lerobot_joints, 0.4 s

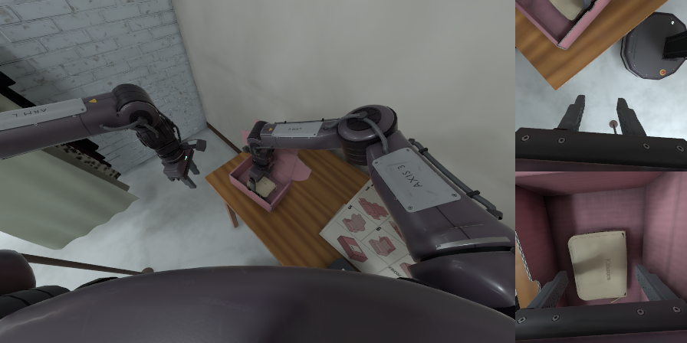R joints 86 0 -123 61 -58 11 104, 537 -15 53, 0 0 -100, 78 -63 0, 99. L joints 104 56 -110 112 -73 9 55, 444 219 215, -1 -14 -99, -100 0 1, 46. Torso joints 811. Base. Head 0 55. Camera 130 3 711, 57 0 -82, 0 -100 0
{"right_j1.pos": 86.0, "right_j2.pos": 0.3, "right_j3.pos": -123.2, "right_j4.pos": 60.9, "right_j5.pos": -58.2, "right_j6.pos": 11.3, "right_j7.pos": 104.4, "right_grip.pos": 90, "left_j1.pos": 103.8, "left_j2.pos": 56.5, "left_j3.pos": -109.7, "left_j4.pos": 111.8, "left_j5.pos": -73.2, "left_j6.pos": 8.8, "left_j7.pos": 55.3, "left_grip.pos": 42, "t1.pos": 811.2, "forward.pos": 0.0, "left.pos": 0.0, "turn_left.pos": 0.0, "pan.pos": 0.1, "tilt.pos": 55.0}

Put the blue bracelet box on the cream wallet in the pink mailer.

{"right_j1.pos": 93.5, "right_j2.pos": 9.1, "right_j3.pos": -116.7, "right_j4.pos": 77.5, "right_j5.pos": -65.7, "right_j6.pos": 10.4, "right_j7.pos": 114.9, "right_grip.pos": 90, "left_j1.pos": 103.2, "left_j2.pos": 56.3, "left_j3.pos": -110.1, "left_j4.pos": 111.6, "left_j5.pos": -72.5, "left_j6.pos": 8.2, "left_j7.pos": 55.1, "left_grip.pos": 42, "t1.pos": 816.8, "forward.pos": 0.0, "left.pos": 0.1, "turn_left.pos": 0.0, "pan.pos": 0.0, "tilt.pos": 55.0}
